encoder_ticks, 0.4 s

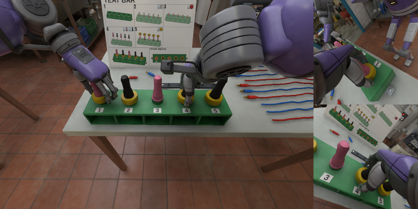R joints 151 41 -111 133 65 -79 100, 468 -91 896, -1 -1 -100, 100 -8 -1, 56, tips 15 11 124, 24 82 126, 6 82 126, -10 41 65. L joints 140 54 -105 97 134 -77 -78, 467 176 894, 0 1 -100, 41 91 1, 56, tips 15 -11 124, 24 -82 125, 6 -82 125, -10 -41 65. Torso joints 292. Base. Head 0 50. Camera 198 1 1169, 64 0 -77, 0 -100 0
3768,2509,786,3562,2790,1151,3191,56,15,11,124,24,82,126,6,82,126,-10,41,65,3638,2668,857,3152,3570,1167,1159,56,15,-11,124,24,-82,125,6,-82,125,-10,-41,65,292,0,0,2048,2048,2618

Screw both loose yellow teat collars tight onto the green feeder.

3732,2676,800,3506,2948,1479,2462,56,15,11,124,24,83,126,6,82,126,-10,41,66,3755,2811,756,3380,3331,1462,1766,57,15,-11,124,24,-82,125,6,-82,125,-10,-41,65,291,0,0,2048,2048,2618
